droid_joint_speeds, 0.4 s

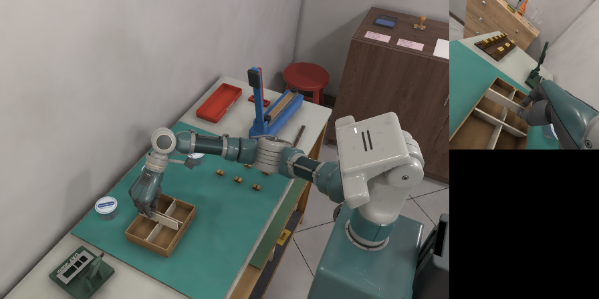R joints 66 25 -54 68 94 -80 -56, 614 -21 888, -1 8 -100, 1 100 8, 0, tips 16 40 124, 17 54 126, 6 44 66, -10 42 59, -22 40 54. Torso joints 633. Base. Camera 94 513 1838, 33 -64 -69, -88 -47 1

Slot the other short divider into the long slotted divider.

[-0.02, -0.01, 0.00, -0.02, -0.01, 0.02, -0.03, 1.00, 0.000, 0.000, 0.000, 0.000, 0.000, 0.000, 0.000, 0.000, 0.000, 0.000, 0.000, 0.000, 0.000, 0.000, 0.000, 0.000, 0.000, 0.000, 0.000]
